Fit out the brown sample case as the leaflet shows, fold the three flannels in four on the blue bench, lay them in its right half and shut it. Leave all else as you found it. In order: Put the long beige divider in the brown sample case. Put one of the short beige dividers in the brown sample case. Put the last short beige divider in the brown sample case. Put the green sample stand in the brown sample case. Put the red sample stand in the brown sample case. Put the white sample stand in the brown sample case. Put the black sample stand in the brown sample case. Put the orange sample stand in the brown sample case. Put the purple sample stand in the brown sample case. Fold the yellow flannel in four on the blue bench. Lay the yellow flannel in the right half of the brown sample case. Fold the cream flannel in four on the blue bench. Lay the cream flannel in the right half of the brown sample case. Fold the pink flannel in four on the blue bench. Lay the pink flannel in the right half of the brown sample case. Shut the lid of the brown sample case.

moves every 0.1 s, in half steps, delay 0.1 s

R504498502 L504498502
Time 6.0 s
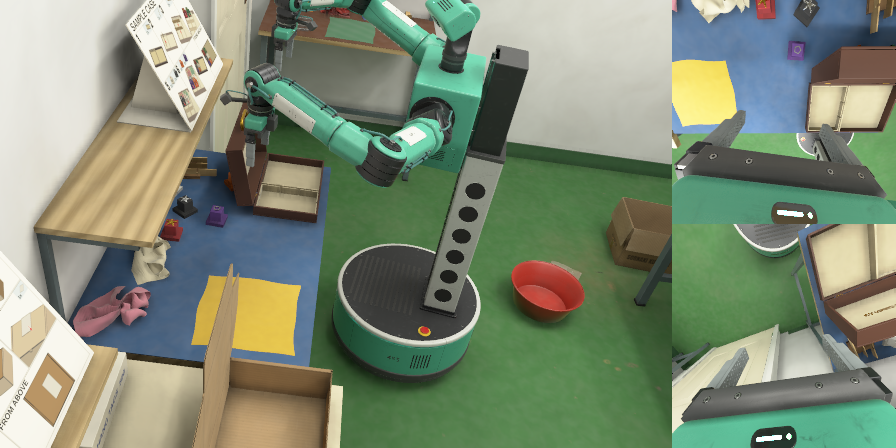C538 R488732763500600500477500403110e548691832 L480738625501600500523500597110e557703577

R497504501
R487514500497498501500
R474526497495496502500
R464534499492494502500
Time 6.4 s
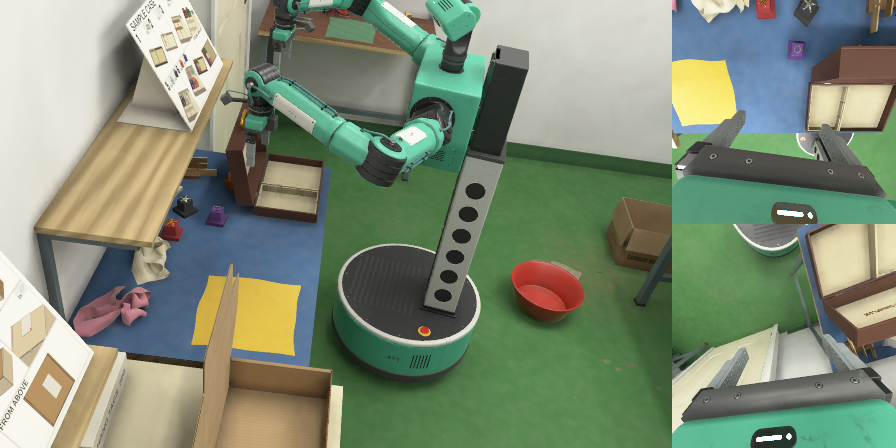C538 R485735762500600498478499402110e547693831 L480739625501600500523500597110e557703577

R458540498490494501500
R454546498490494501500
R452548497490492501500
R453548495492492502500
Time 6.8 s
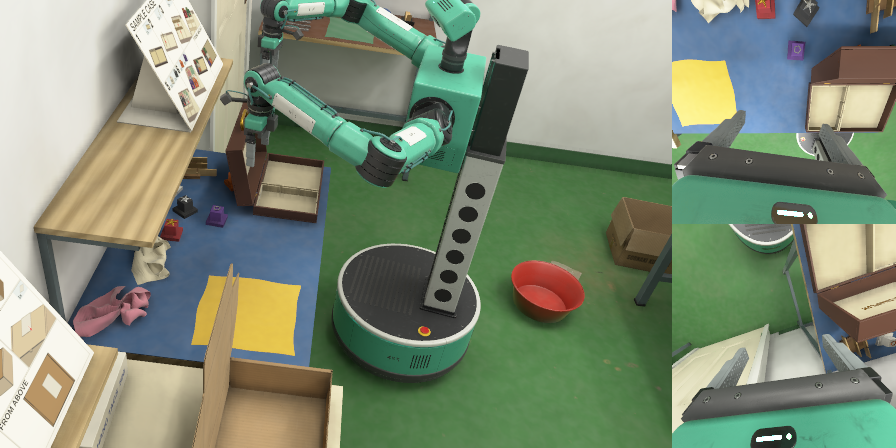C538 R475745761500600491483491402110e543701829 L480739625501600500523500597110e557703577

R452548497491494504500
R452548497489494503500
R452546497490492501500
R452546497490492501500
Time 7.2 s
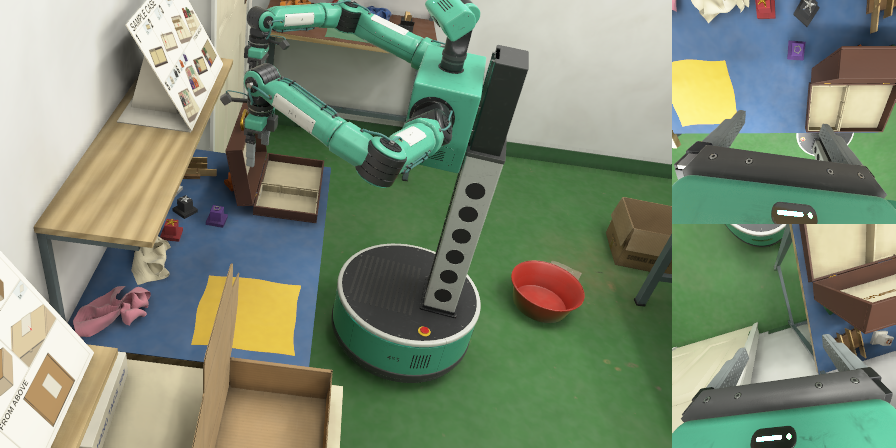C538 R464755760500599484488484402110e539709824 L480739625501600500523500597110e557703577

R451548494491494504500
R452548497491494504500
R452546497490492501500
R452546497490492501500
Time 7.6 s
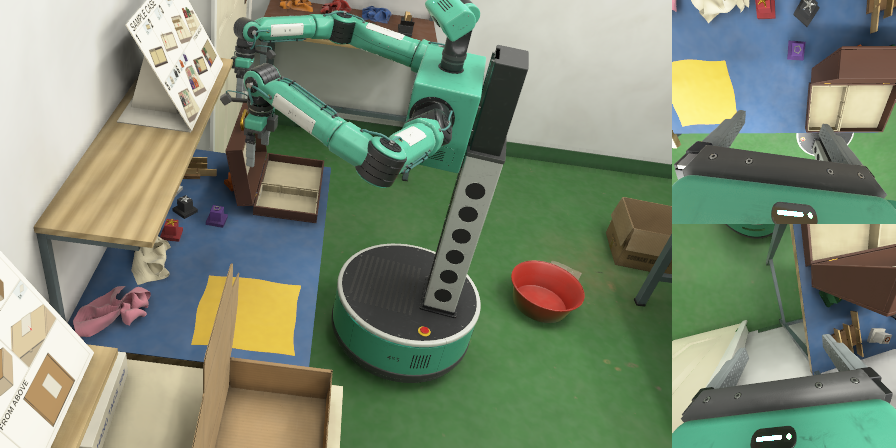C538 R454764759499597478493478403110e536716819 L480739625501600500523500597110e557703577

R454546496492494502500
R459542496492496502500
R465534497492496502500
R473526499494496503500
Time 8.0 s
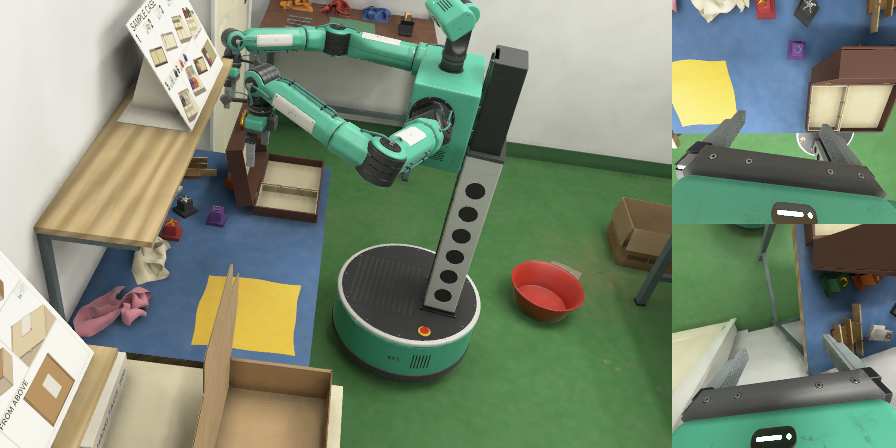C538 R443775757500595470498470405110e531725804 L480739625501600500523500597110e557703577

R486516501
R497506501
hold
hold
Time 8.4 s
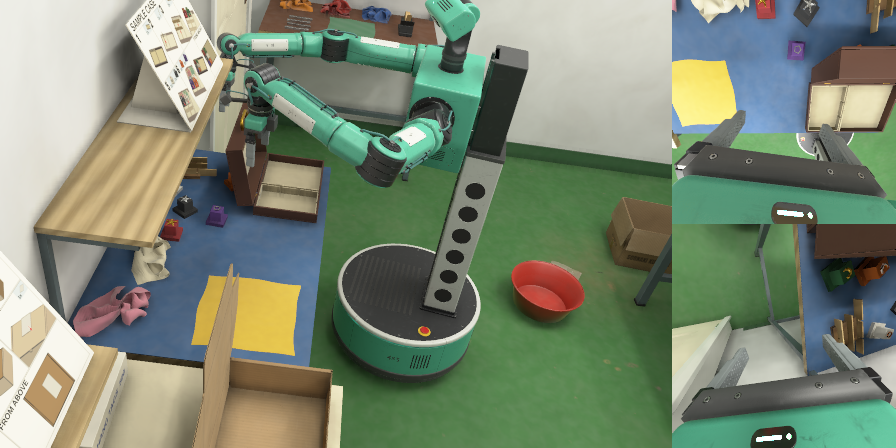C538 R440778757500595469499469405110e531726800 L480739625501600500523500597110e557703577

hold
hold
R505496503
R507494504
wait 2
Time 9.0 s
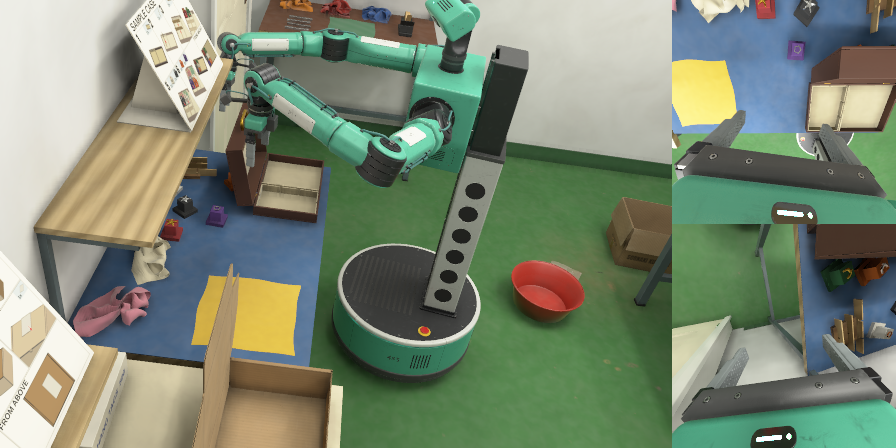C538 R441777758499595469499469405110e531726801 L480739625501600500523500597110e557703577

hold
R514486503500504500460
R524474506503510499460
R534460514504516500460
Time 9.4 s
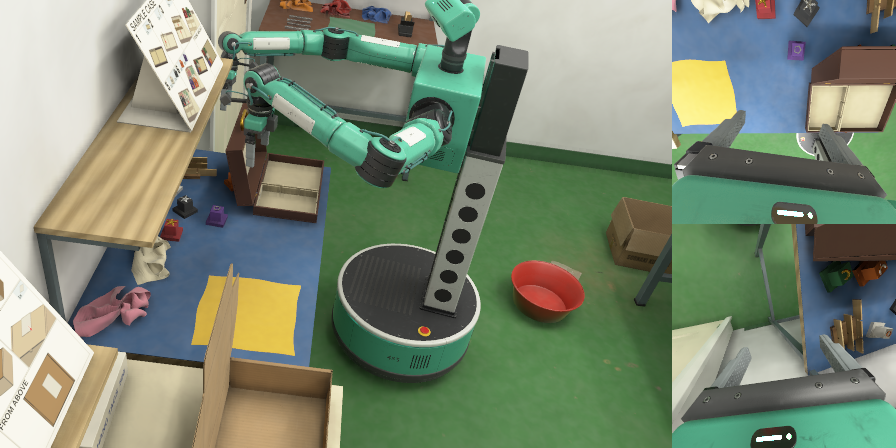C538 R442775758499595470497470405091e531725803 L480739625501600500523500597110e557703577

R543450514506520501460 L504496502
R548442512506524501475
R549440510506526501500e520454552
R548442508506528501500
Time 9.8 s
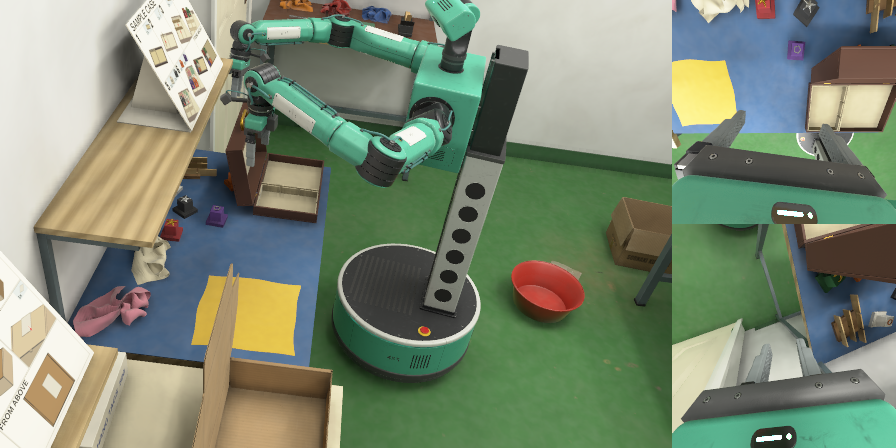C538 R452764760493597476480475405036e536716821 L480738625501600500523500597110e557703577

R546442507507528499500
R545444506507528499500
R543446505509526500500
R544448503509526500500
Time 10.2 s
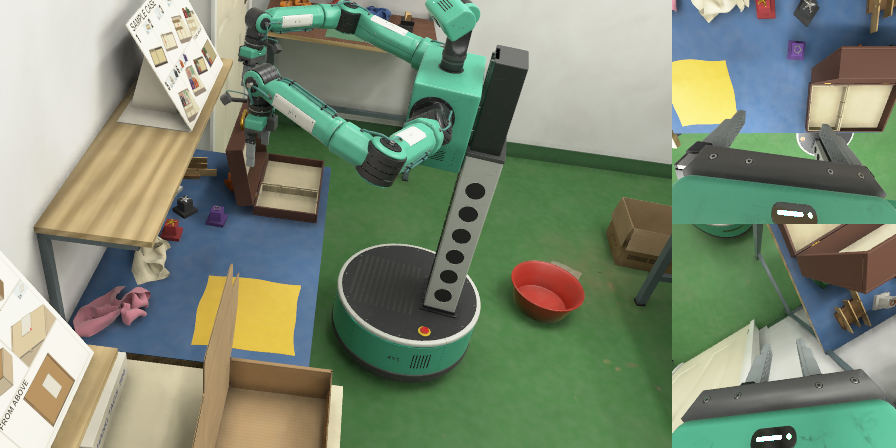C538 R460753761489598483463480410036e540708827 L480739625501600500523500597110e557703577

R543450500506526501500
R541452499506528501500
R538454500506528501500
R535456494504526502500
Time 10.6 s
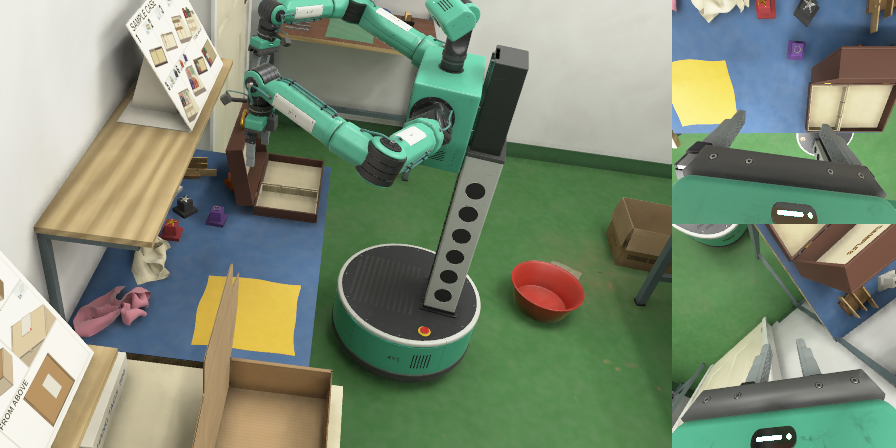C538 R469742761484598492443485419036e545697830 L480738625501600500523500597110e557703577

R534458491498526504500
R533458488494526506500
R532458488492526507500
R529460484492526507500e514472503
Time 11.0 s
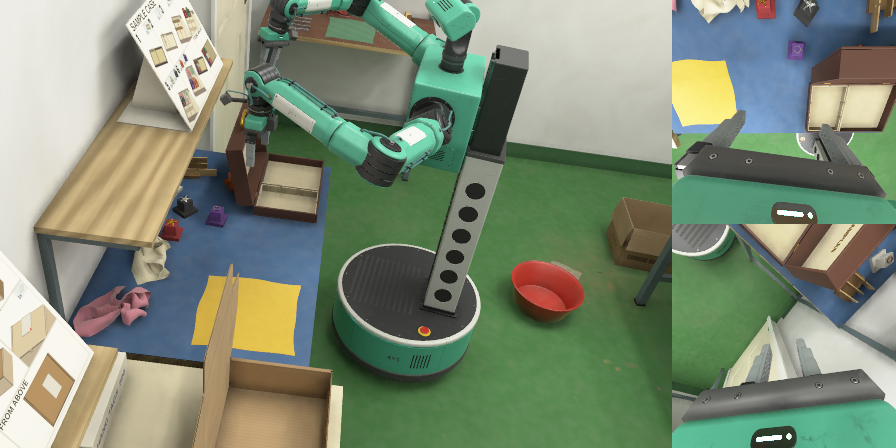C538 R476733759479598493429480433036e548692833 L480739625501600500523500597110e557703577

R528462481492526507500e513470500
R527464478492526507500
R526464478492526507500
R525464475494526508500
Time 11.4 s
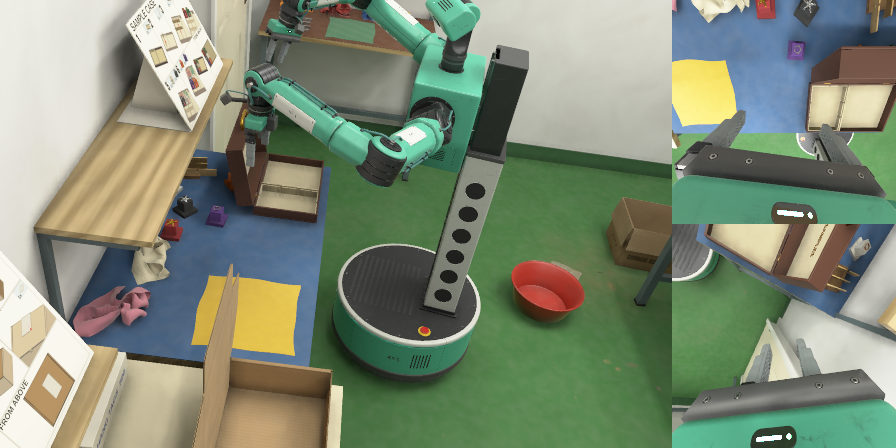C538 R481726754472596492419472449036e551685833 L480739625501600500523500597110e557703577

R524464472494526508500
R523466469492526507500
R520468467492526507500
R518470467492526507500
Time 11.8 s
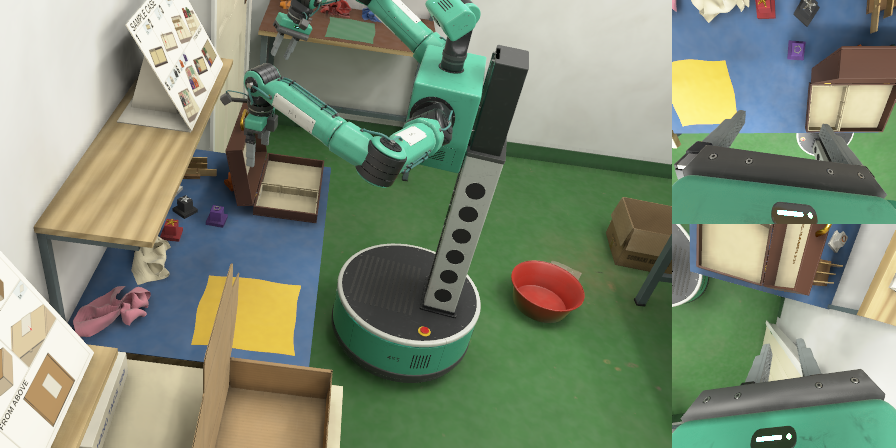C538 R486719747466594493412465468036e553679830 L480739625501600500523500597110e557703577

R518472467494526508500
R515474467494524508500
R514478466494522506500
R512482474495518504500
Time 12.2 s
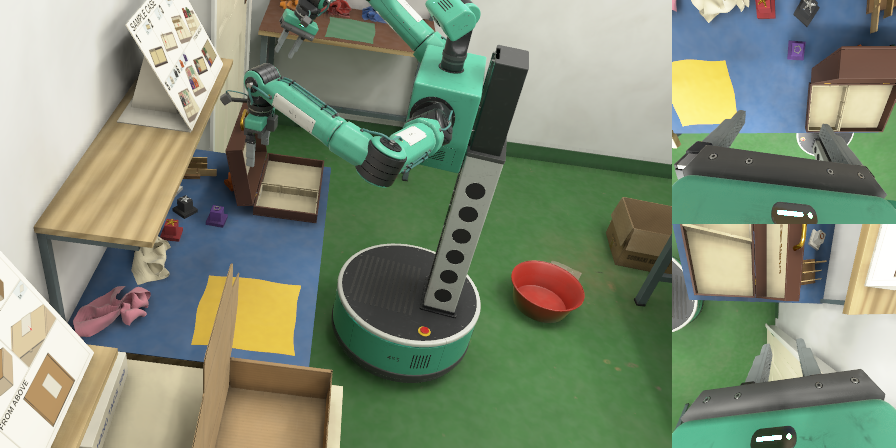C538 R488714741460592495410460484036e554675826 L480739625501600500523500597110e557703577

R509486480495512504500
R506492492496506503500
hold
hold
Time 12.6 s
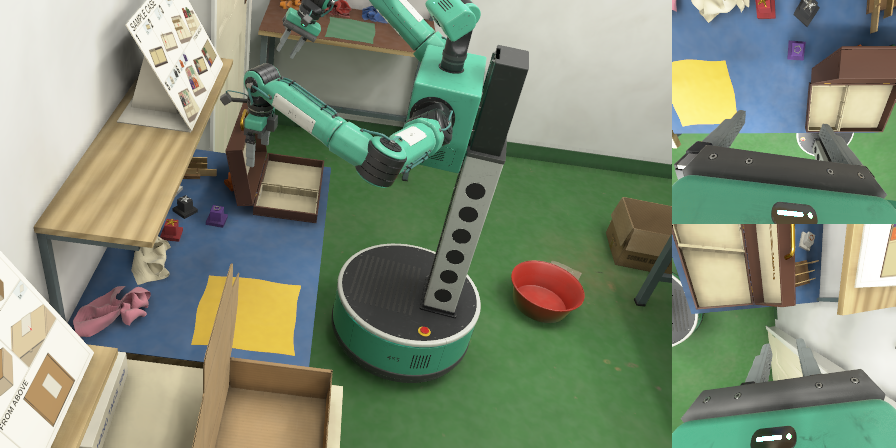C538 R489712737458591496410458492036e554672822 L480739625501600500523500597110e557703577

hold
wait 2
L504496505 B500501500
B500503499
L506498506 B500504499
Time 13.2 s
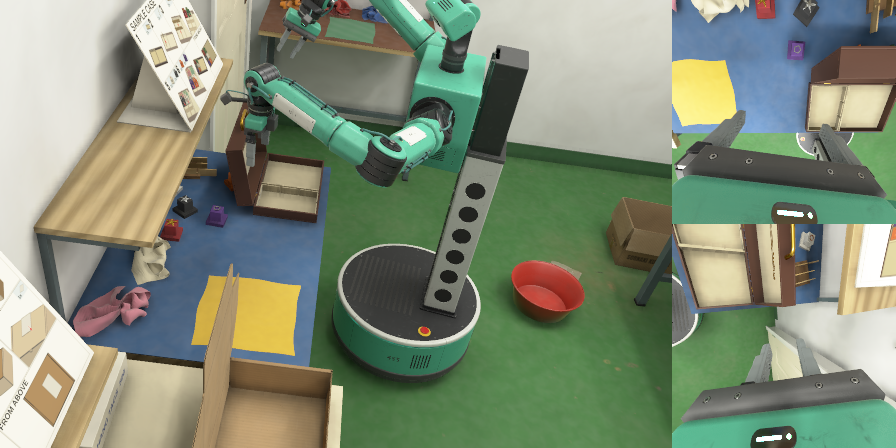C538 R489712737458591496410458492036e554672822 L480738626501600500523500597110e557703577

L506500506 B500504499
L507498508 B500505499
L508496511500498500500 B500506498
L509496512 B500507497
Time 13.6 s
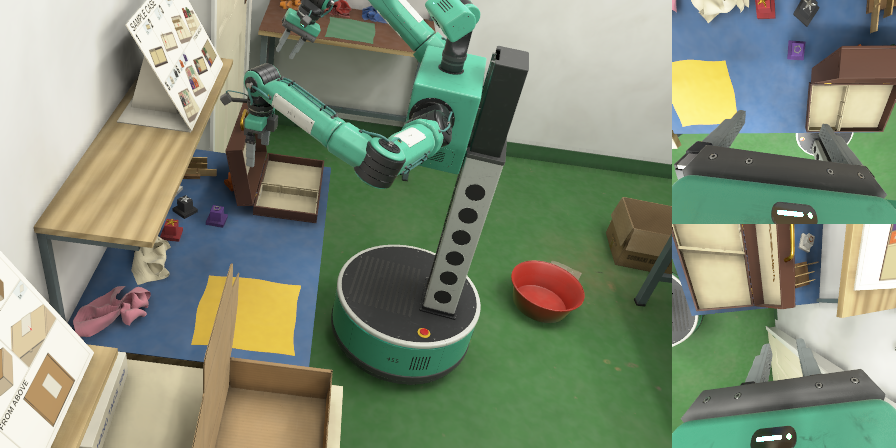C538 R489712735458591496410458493036e554672820 L480738625501600500523500597110e556702575

L509498512 B500508497
L511498513 B500509498
L511498513500498500500 B500510498
L512498516 B500511497
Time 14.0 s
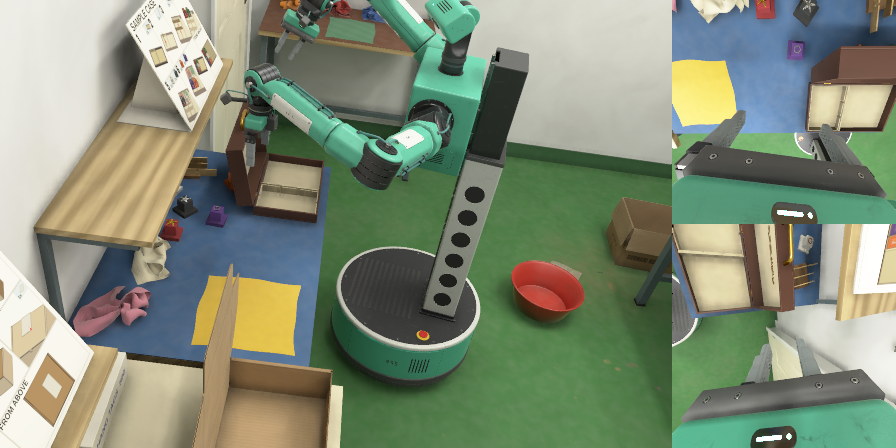C538 R488712733458591497410458493036e554672817 L480738625501600500523500597110e554702572

R502498501 L511498517 B500511496
L513498518 B500512496
L515496519500498500500 B500513496
L515496519 B500513496
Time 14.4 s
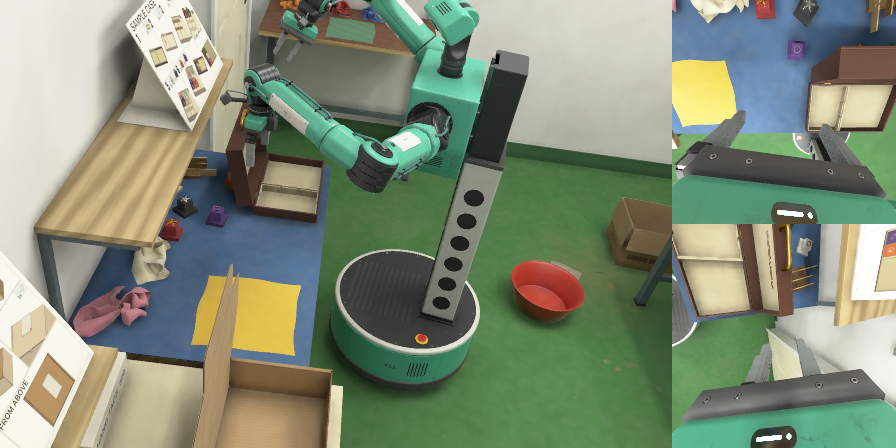C538 R487712730458591497409458494036e553672814 L480739626501600500524500597110e552702570

L513498518500498500500 B500514496
L515498519 B500515496
L516498520500498500500 B500515496
L515498522 B500515496
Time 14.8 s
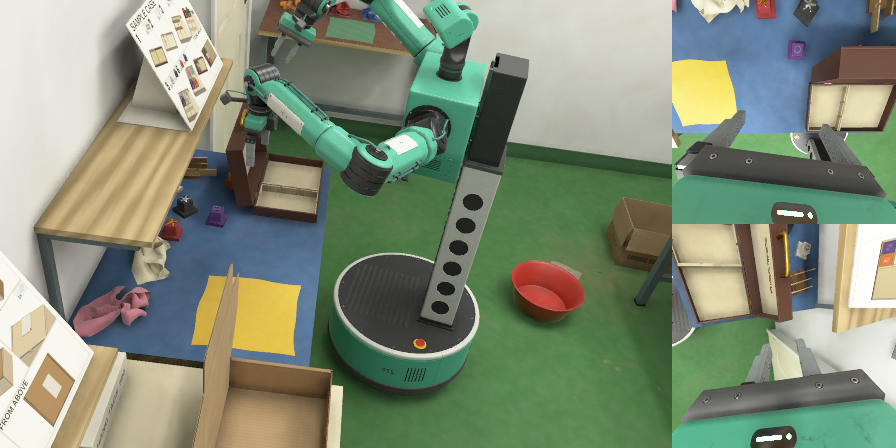C538 R486712726458591498409458495036e553672809 L480738625501600500524500597110e548702565

L516496525500498500500 B500516495
L516496525 B499516495
L517498523500498500500e497488505 B499517495
L517498523e496486507 B500517495
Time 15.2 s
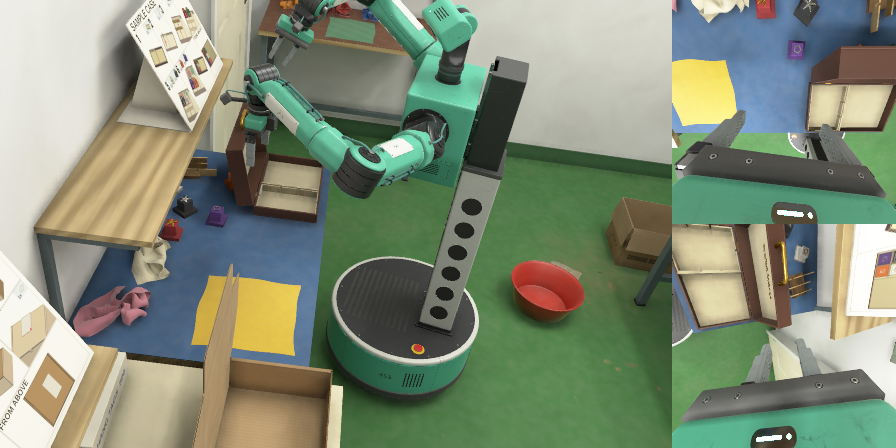C538 R484712721458591498409458497036e553672804 L480738625501600500523500597110e543701560

L517498523500498500500e497488505 B500517495
L516500525500498500500 B500517495
L518498526500498500500 B500518495
L519496524 B500518495
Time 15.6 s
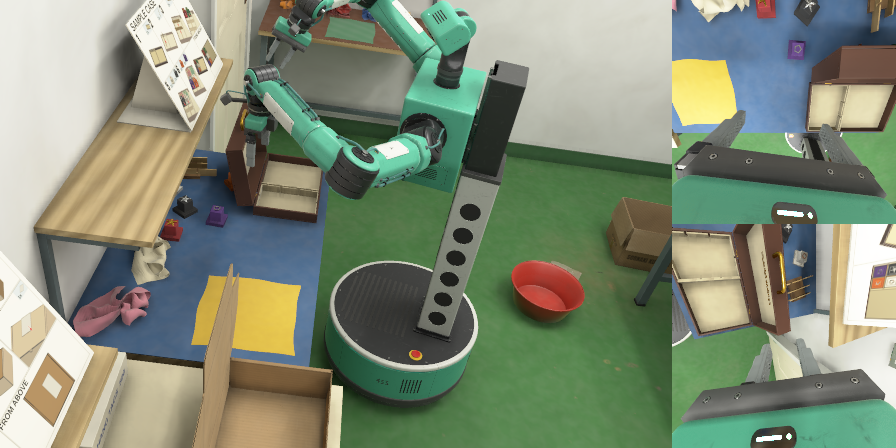C538 R482712715458591499409458498036e552672796 L480739626501600500524500597110e538698554

L517496523502498501500 B500517495
L517498523 B500517495
L516498525500498500500 B500517495
L516498525 B500517495
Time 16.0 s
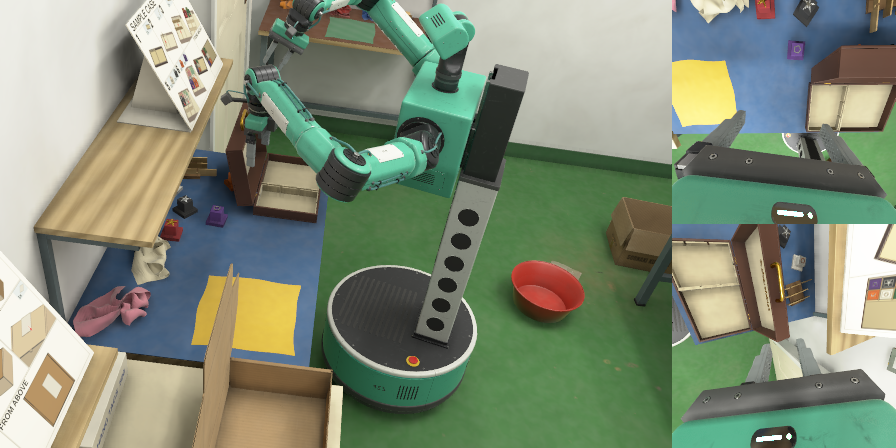C538 R481712710458591499409458500036e552672790 L480738625500600500524500597110e532697550

L517498523500498500500 B500517495
L517498523500496500500 B500517495
L517498523 B500517495
L517498523 B500516496
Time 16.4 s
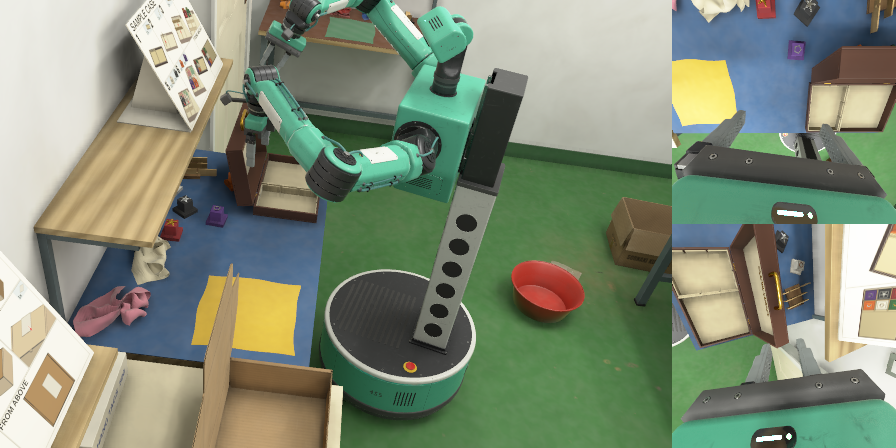C538 R479712706458591500409458501036e551672785 L480738625501600500523500597110e528695547

L515498522500498500500 B500515496
L516496520e494486511 B500515496
L516496520e496482512 B500515495
L515498519500498500500 B500514496
